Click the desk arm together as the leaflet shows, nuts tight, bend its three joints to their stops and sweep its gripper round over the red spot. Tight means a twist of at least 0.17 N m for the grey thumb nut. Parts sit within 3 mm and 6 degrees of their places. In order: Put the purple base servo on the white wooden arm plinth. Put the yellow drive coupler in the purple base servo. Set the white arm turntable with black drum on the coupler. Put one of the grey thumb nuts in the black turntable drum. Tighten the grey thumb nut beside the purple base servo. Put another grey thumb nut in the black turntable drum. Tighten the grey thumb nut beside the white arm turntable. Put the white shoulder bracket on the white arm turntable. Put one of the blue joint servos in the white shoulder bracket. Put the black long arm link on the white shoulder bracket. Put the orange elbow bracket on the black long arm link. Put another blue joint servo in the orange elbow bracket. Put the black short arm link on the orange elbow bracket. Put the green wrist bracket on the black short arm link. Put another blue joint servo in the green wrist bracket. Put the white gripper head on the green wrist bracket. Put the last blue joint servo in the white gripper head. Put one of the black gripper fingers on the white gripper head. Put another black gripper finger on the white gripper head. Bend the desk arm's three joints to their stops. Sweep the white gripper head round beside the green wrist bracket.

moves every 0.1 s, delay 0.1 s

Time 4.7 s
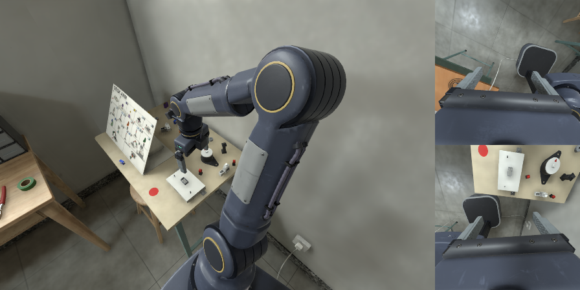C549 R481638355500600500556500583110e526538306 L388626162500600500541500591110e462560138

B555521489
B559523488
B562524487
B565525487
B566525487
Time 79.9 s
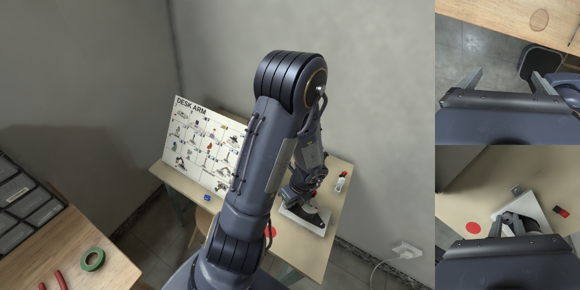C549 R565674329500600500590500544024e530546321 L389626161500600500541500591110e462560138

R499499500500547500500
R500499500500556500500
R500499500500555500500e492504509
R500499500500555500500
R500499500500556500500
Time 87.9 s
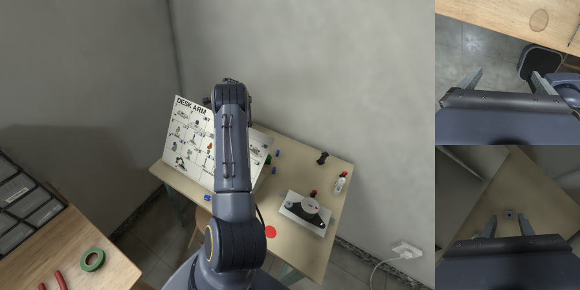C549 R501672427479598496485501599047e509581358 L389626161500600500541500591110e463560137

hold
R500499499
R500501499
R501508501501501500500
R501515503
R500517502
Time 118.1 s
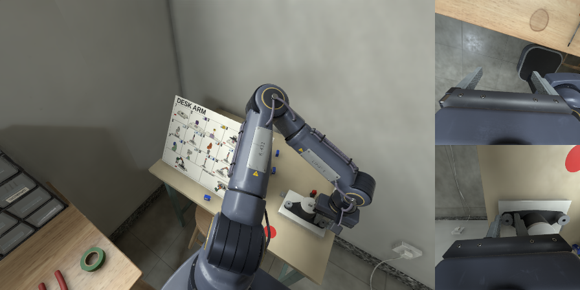C549 R589674312499600500409500542029e533583355 L389626161500600500541500591110e462560138

R500499500500448500500e503487492
R500499499500447500500
R500500500500447500500
R500500500500447500500e503487490
R500499500500447500500
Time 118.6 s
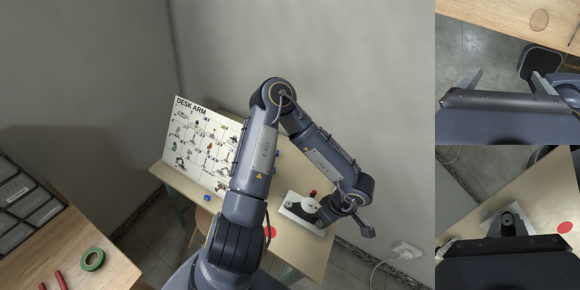C549 R589674312500600499415500447029e534575350 L389626161500600500541500591110e462560138

R499499500500447500500
R499499500500447500500e504487489
R500500500500448500500
R500500500500447500500
R500499500500448500500
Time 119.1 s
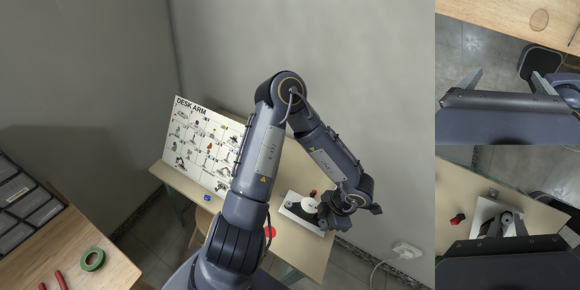C549 R589674312500600500498500400029e536568344 L389626161500600500541500591110e462560138

R500499499500448500500
R500500500499448500500e504491489
R499500500499447500500
R499499500500448500500
R500499500500448500500
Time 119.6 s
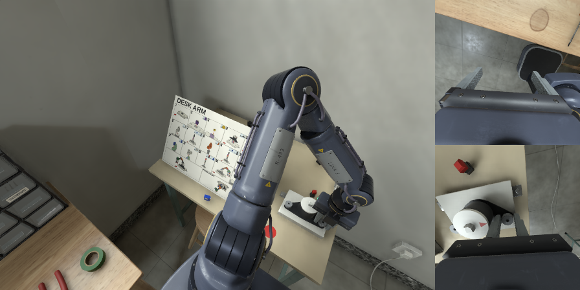C549 R589674312500600499582500443029e539561337 L389626161500600500541500591110e462560138

R500500500500447500500e504493490
R500500500500448500500
R500499500500452500500
R500499500500470500500
hold
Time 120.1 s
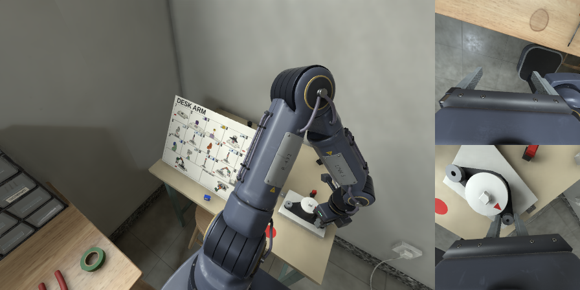C549 R589674312500600500594500534029e541557331 L389626161500600500541500591110e462560138

hold
R500500500500500500471
hold
hold
hold
hold
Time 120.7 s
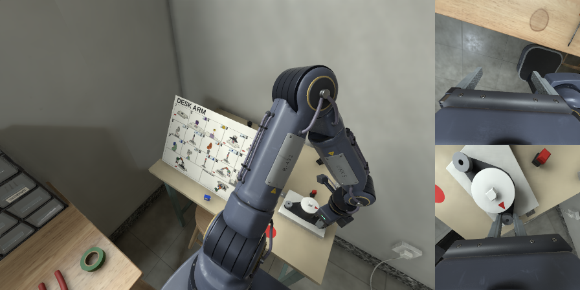C549 R589674312500600500590500543024e541556330 L389626161500600500541500591110e462560138

hold
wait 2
R499500500500522500500
R499500500500545500500
R499500500500554500500e494509513
R499500500500552500500
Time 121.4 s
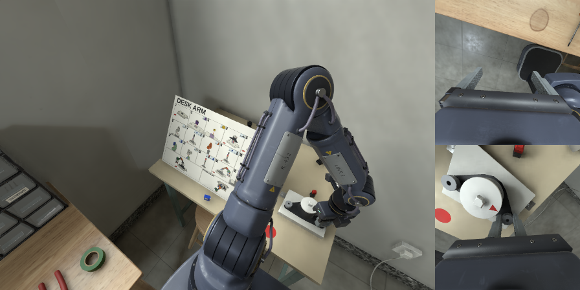C549 R589674312500600500600500502024e541557332 L389626161500600500541500591110e462560138

R499500500500552500500
R499500500500554500500
R499500500500554500500e495512515
R500500500500553500500
R500500500500553500500
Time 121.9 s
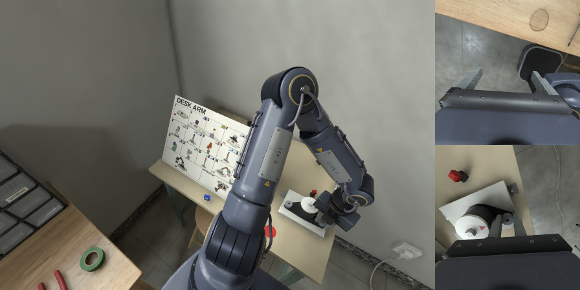C549 R589674312500600500556500417024e538562339 L389625161500600500541500591110e462560138

R500500500500554500500
R500500500500553500500e495515515
R500500499500553500500
R500500499500553500500
R500499499500554500500
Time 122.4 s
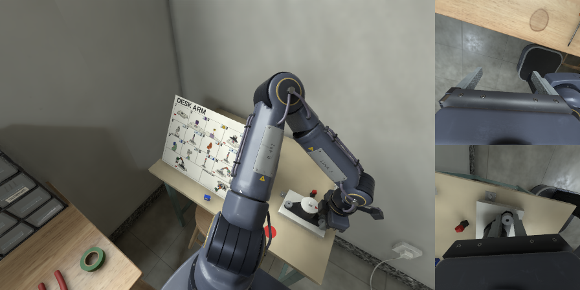C549 R589674312500600500461500408024e536570346 L389625161500600500541500591110e462560138

R500499499500553500500e496516512
R500499499500554500500
R499499499500555500500
R499499499500553500500e497515510
R499499499500555500500
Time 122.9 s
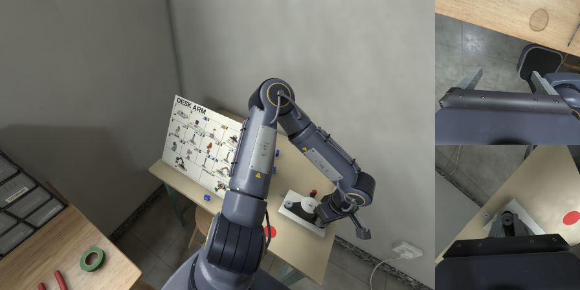C549 R589674312500600500401500483024e534577352 L389625161500600500541500591110e462560138

R499499499500554500500
R499499499500556500500e497515508
R499500499500551500500
R499500499500532500500
hold
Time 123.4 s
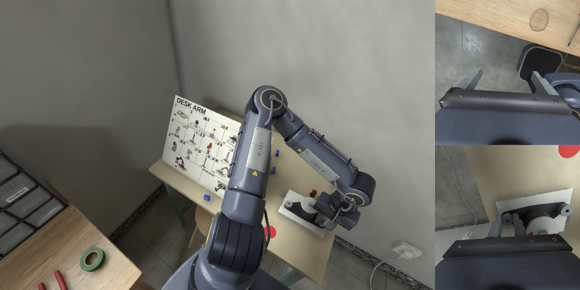C549 R589674312500600500427500568024e532585356 L389625161500600500541500591110e462560138

hold
R500500500
R500500500500501500510
R500500500500501500505
hold
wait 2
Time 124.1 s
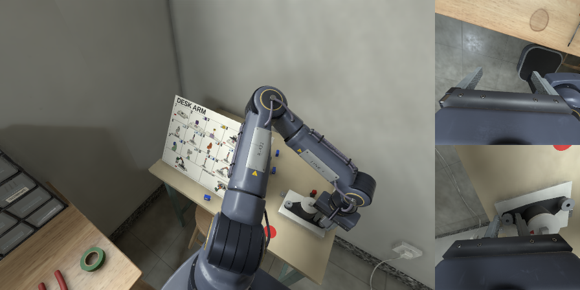C549 R589674312500600500431500572034e533585357 L389626161500600500541500591110e462560138

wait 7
R499499499
hold
hold
R500500500
R501498500
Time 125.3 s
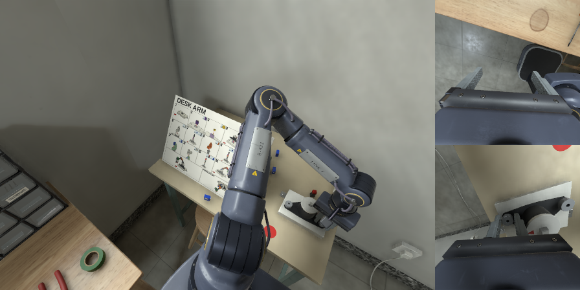C549 R589674312500600500431500572029e532585357 L389626161500600500541500591110e462560138

R502485503500495500500
R504473506500488500521
R507474511501477499500e492483494
R509482513501467499500e495486494
R509490514501462500500e499486492
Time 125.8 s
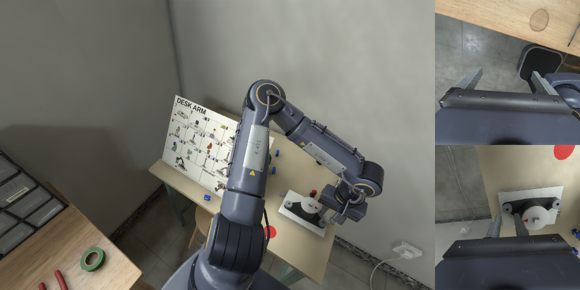C549 R592664315501600501415500553029e530579355 L389626161500600500541500591110e463560138

R508492514502461500500e502486491
R508493513502460500500
R508494512502460500500
R507496512502461500500
R507497512502460500500e506492493
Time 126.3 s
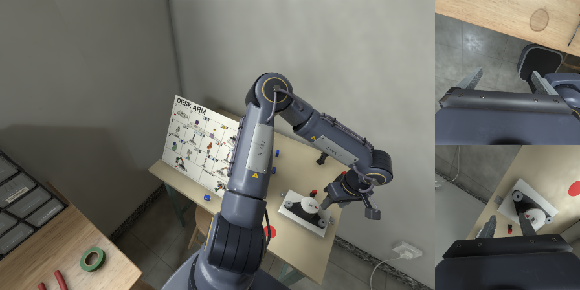C549 R596661322499600504402499481050e531572350 L389626161500600500541500591110e462560138

R507497511501461500500e507495494
R506497511501461501500e507495494
R506497510502461501500e508496493
R506498510502461502500
R506498510501460502500
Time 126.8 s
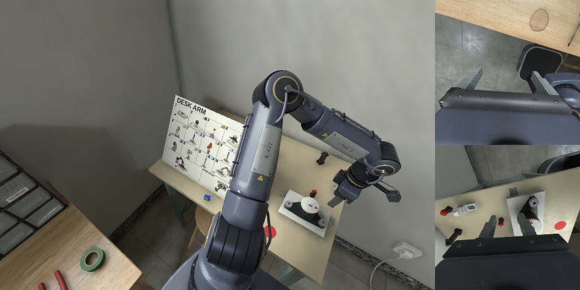C549 R600659328494600504440500420050e534568346 L389625161500600500541500591110e462560138

R506498509501461501500
R505499509501461501500
R506499509500461501500
R506499509500461502500e505503501
R506499509500461502500
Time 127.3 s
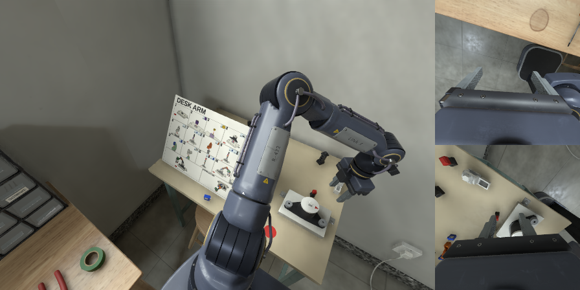C549 R603659334489599499510500400050e539567343 L389625161500600500541500591110e462560138

R506500509499461501500
R507499508499461501500
R507499509499461501500
R507499509499460501500
R507500509499461501500
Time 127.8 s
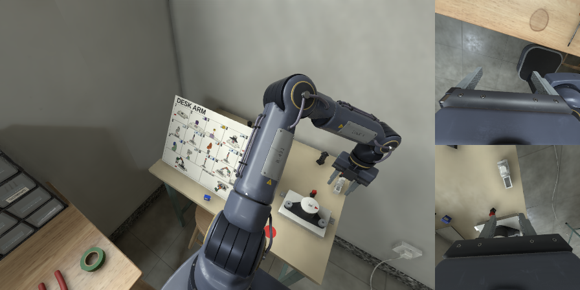C549 R607659338491599489575500433050e541568343 L389626161500600500541500591110e462560138

R508500509499461501500e501502501
R509499510499462500500
R508500511498461500500
R509500511498461500500
R510500512499460500500
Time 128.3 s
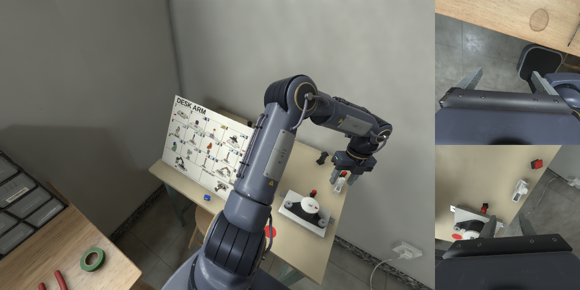C549 R611659344500598483600500501050e542568343 L389626161500600500541500591110e462560138

R511500513499461499500
R511501513499461499500
R512502515499460499500
R513504516499462499500
R511511513499469499500e505506502
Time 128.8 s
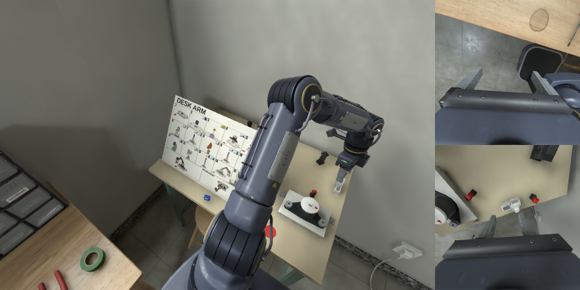C549 R618660351513598485574501568050e543567341 L389626161500600500541500591110e462560138

R510516508500477499500
R505512504500488499500
hold
hold
hold
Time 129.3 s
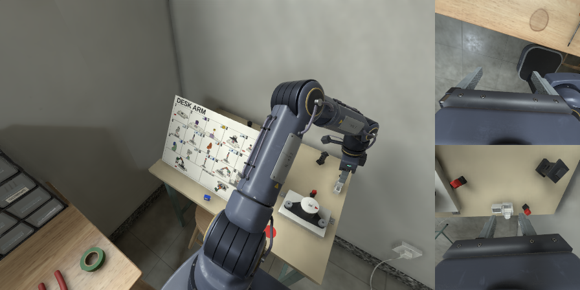C549 R621665354517598489552501586050e545570342 L389626161500600500541500591110e462560138

R500499500
hold
R501505499500501500500
R503516497501504500500
R505522497501504500500
R504520498
R502514498
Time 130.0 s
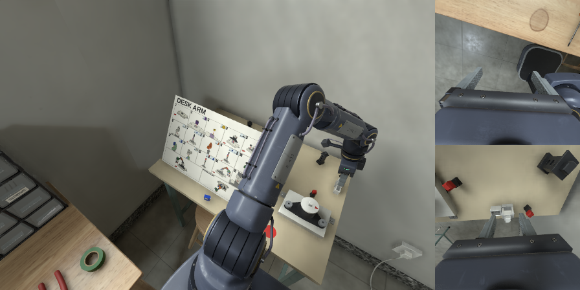C549 R623671354517598489555500583050e548573343 L389626161500600500541500591110e462560138

hold
hold
hold
R500499500500500499460
R500499500500500499460
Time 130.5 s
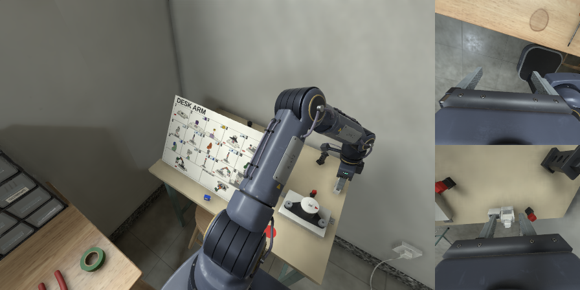C549 R623674353517598489555500583050e549575343 L389626161500600500541500591110e462560138

R499499500500500500460
hold
R500500500500500500464
hold
hold
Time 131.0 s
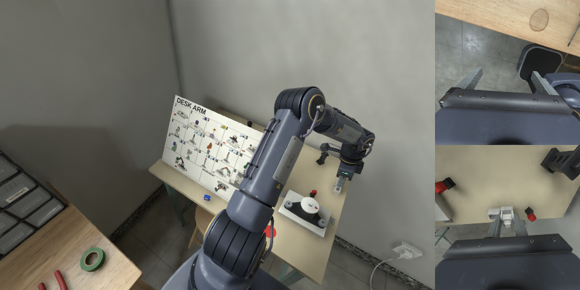C549 R623674353517598489556500583027e549575343 L389626161500600500541500591110e462560138

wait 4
R495483497
R488466493
R475460486
R463466480
R456469477
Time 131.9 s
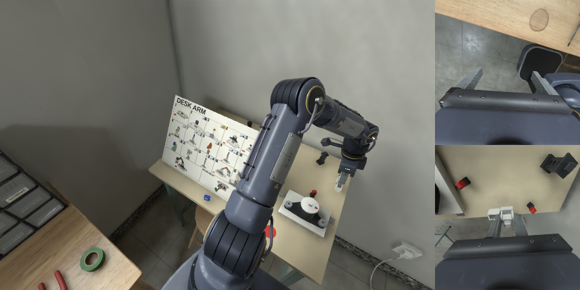C549 R618664350518598489555499583027e543565339 L389625161500600500541500591110e462560138

R454472475499501501500
R454473475
R454473475
R456476475
R460481477
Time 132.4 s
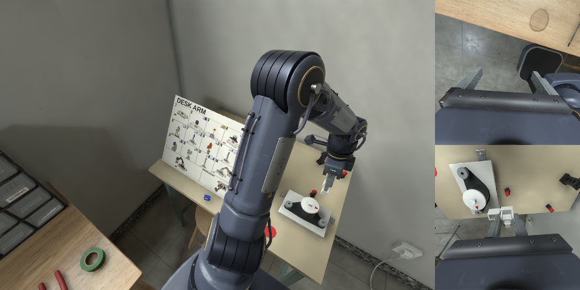C549 R594648338518598489556499583027e527543318 L389626161500600500541500591110e463560138

R471494484
R483506491
R492507497
hold
R500500500
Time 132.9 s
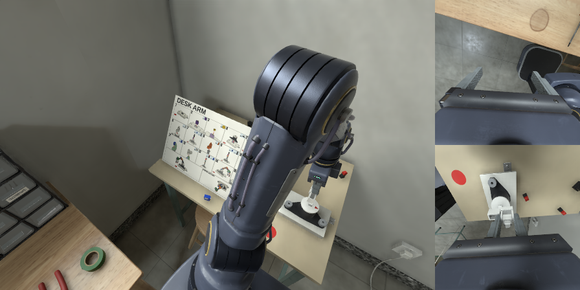C549 R581646330517598488556500583027e526537299 L389626161500600500541500591110e462560138

hold
R500501498
R499505491
R499510483500501500500
R500514485
R500516491
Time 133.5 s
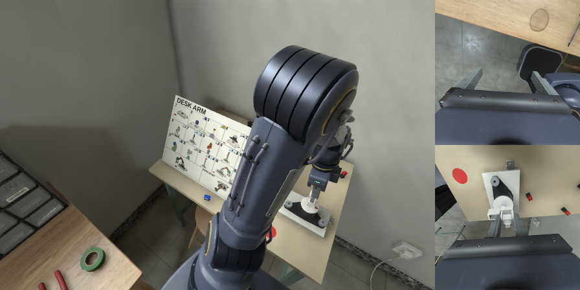C549 R580648326517598488556500583027e526537299 L389626161500600500541500591110e462560138

R500512497
R500507499
R500504500
R500503500
R500503501
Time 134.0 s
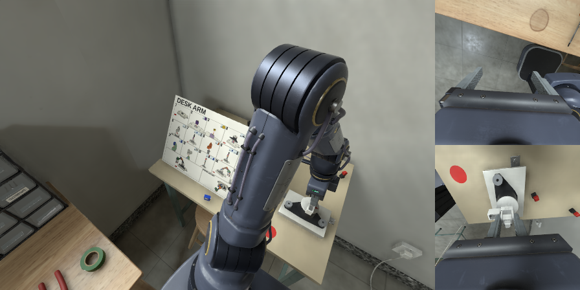C549 R580654324517598488557500582027e526538305 L389626161500600500541500591110e462560138

R500504500
hold
hold
R500500500
R500497500
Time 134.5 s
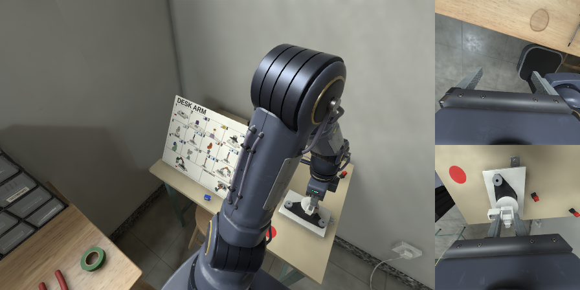C549 R581654324517598489557500582027e526538305 L389626162500600500541500591110e463560138

R499497501
hold
hold
R499500500
R499502500
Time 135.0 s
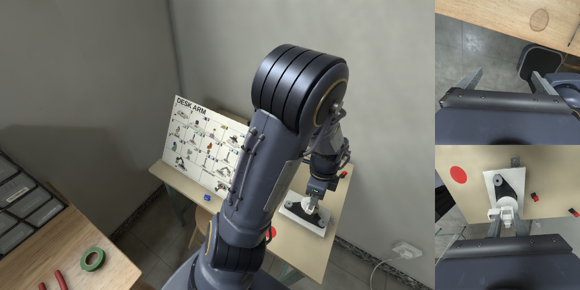C549 R580653324517598488557500582027e526538304 L389626161500600500541500591110e462560138

R500503500
R500503500
R500503500
hold
hold
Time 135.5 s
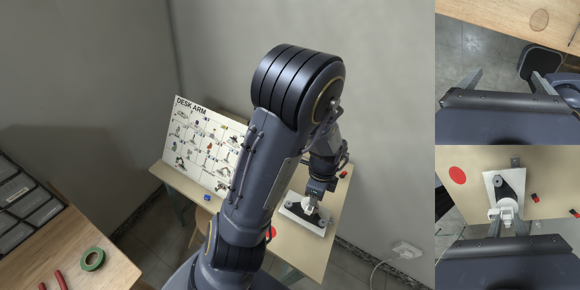C549 R580655324517598488557500582027e526538306 L389626161500600500541500591110e462560138

hold
R500504500
R500507500
R500508500
R500508500500500499500
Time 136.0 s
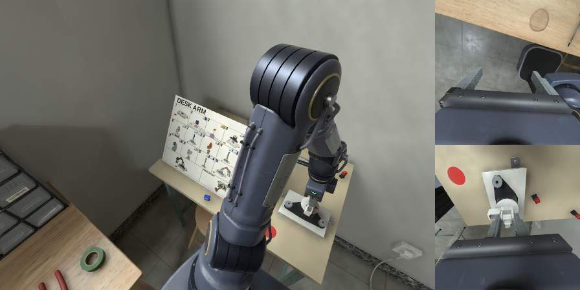C549 R580656324517598488557500582027e526539308 L389626161500600500541500591110e463560138

R500508500
hold
hold
R500505500
R500502500
R500500500
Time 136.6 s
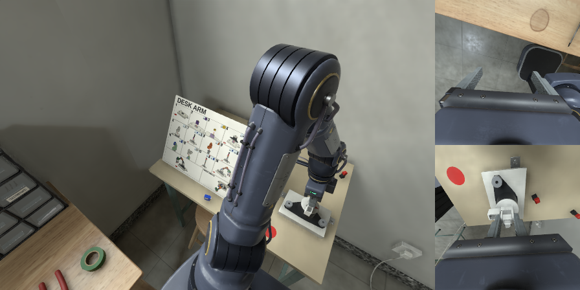C549 R580656324517598488557500582027e526539308 L389626162500600500541500591110e463560138

R500498500
R500497500
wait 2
R500497500500500500510
R500497500500500500508
hold
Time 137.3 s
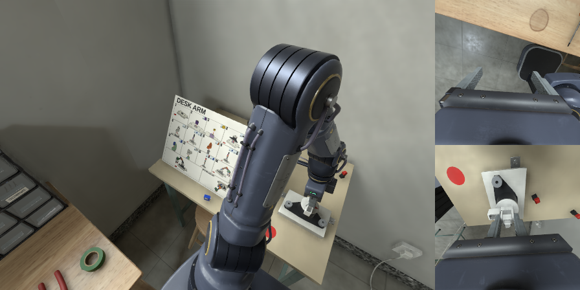C549 R580656324517598489557500582027e526539307 L389625161500600500541500591110e462560138

R500498500
hold
hold
hold
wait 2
R496483505
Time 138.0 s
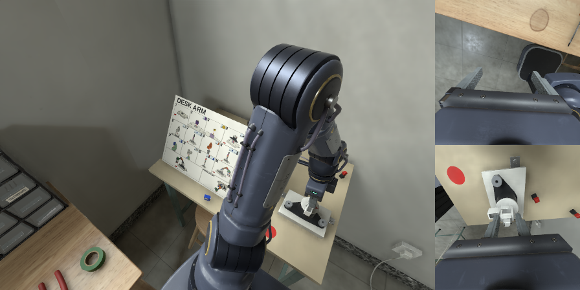C549 R580656324517598488557500582035e526539307 L389626161500600500541500591110e462560138

R492469512500501501500
R491476527501508501500
R491493544501516502500
R491503554502523503500
R492505557503527503500
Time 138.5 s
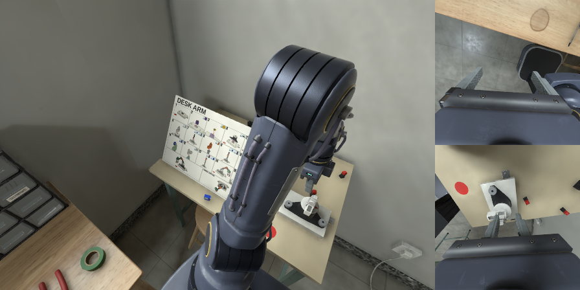C549 R577647336515598488566500575035e526538303 L389626162500600500541500591110e463560138

R492504556504530503500
R491503556505533503500
R492504555506534502500
R493508556506534502500
R493515554506532501500
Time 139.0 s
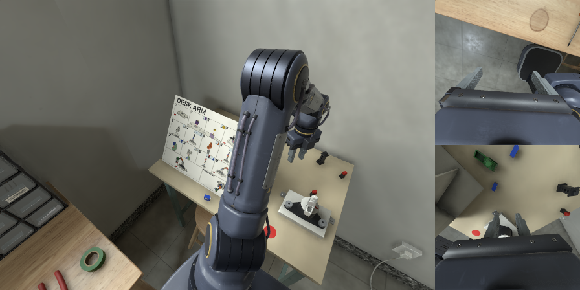C549 R573649365503599490596500527035e524547326 L389626161500600500541500591110e462560138

R494522550505530500500
R495529545505527500500
R497533537505522500500
R498534524503515499500e497527524
R499529512502508499500e498521517
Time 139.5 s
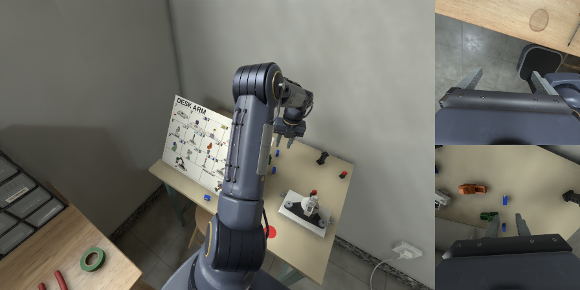C549 R569662391499600498597500476035e522563345 L389626161500600500541500591110e463560137

R500517503
R501505500
hold
hold
hold
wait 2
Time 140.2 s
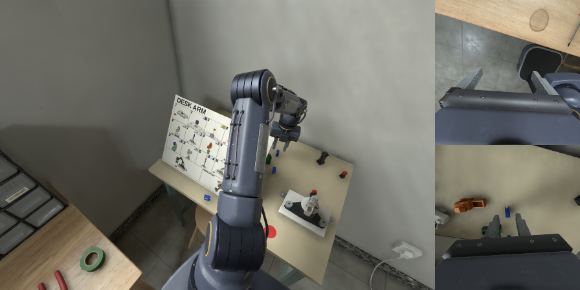C549 R569670394500600500595500469035e522568349 L389625161500600500541500591110e463560138

R501499499
hold
R500499499
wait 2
R500508500
R500517500
R500519500
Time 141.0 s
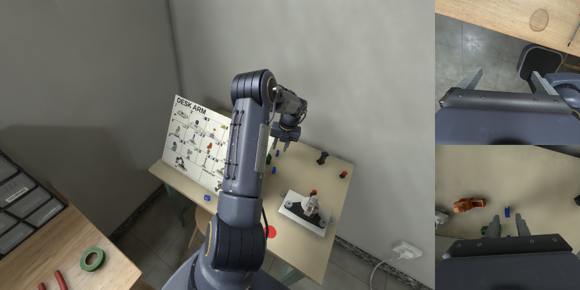C549 R569671394500600500595500469035e522569350 L389625161500600500541500591110e463560138

R499515500501501500500
R499508500
R500502499
hold
R500499499500500500465
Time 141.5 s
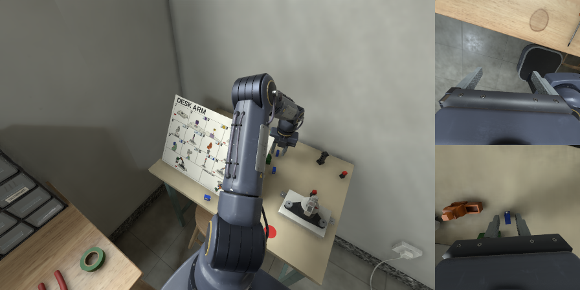C549 R569678394500600500595500468035e523572352 L389625161500600500541500591110e463560138

hold
hold
hold
hold
hold
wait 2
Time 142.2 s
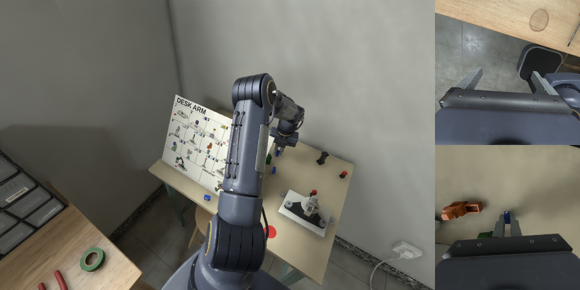C549 R569678394500600500595500468011e523572352 L389625161500600500541500591110e463560138

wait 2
R504483496
R510468491
R521468479500502500500
R530476466500504500500
R526479455500506500500
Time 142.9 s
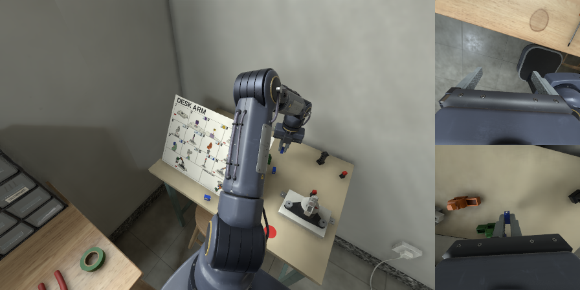C549 R574668390500600500594500467011e524566347 L389625161500600500541500591110e463560138

R513478450499507500500
R498478448499507500500
R490478447499507500500
R486478447500507500500
R485478449500507500500
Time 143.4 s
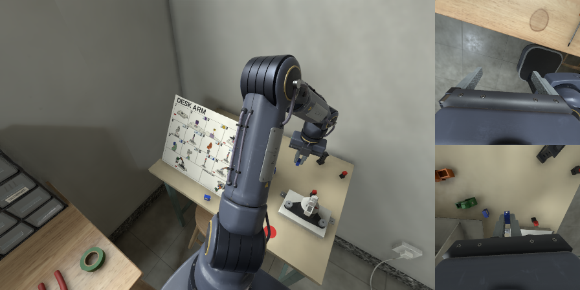C549 R579657363500600500590500456011e525551331 L389625161500600500541500591110e462560138

R484478449499507501500
R483479449499506501500
R484483452499505500500
R486487456499504500500
R491498470499503500500
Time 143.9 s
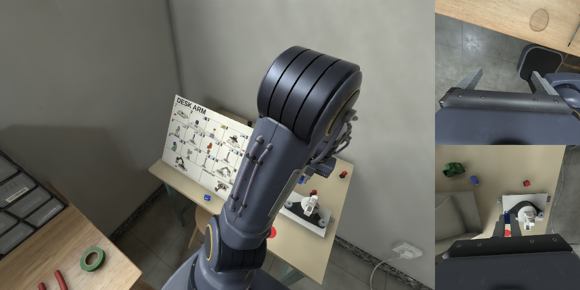C549 R570646336500600501584501446011e527536295 L389625161500600500541500591110e462560138

R495508483
R498509493
hold
hold
hold
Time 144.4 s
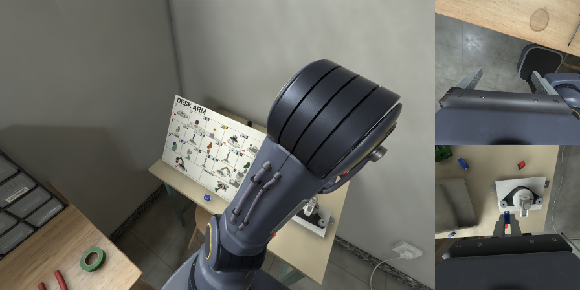C549 R567647327500600500583500444011e527535286 L389625161500600500541500591110e463560138

hold
hold
R500500502
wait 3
R506501492
R512503484
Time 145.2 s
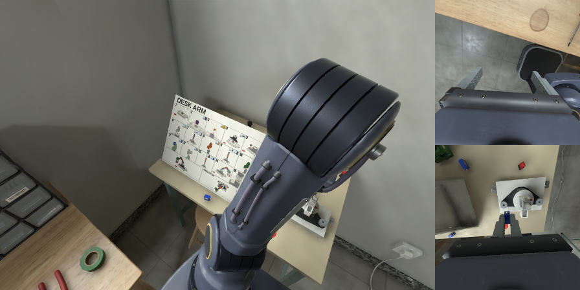C549 R567647328500600500583500444011e527535287 L389625161500600500541500591110e463560138

R514504481501501500500
R514505482
R511508486
R508512491
R503511496
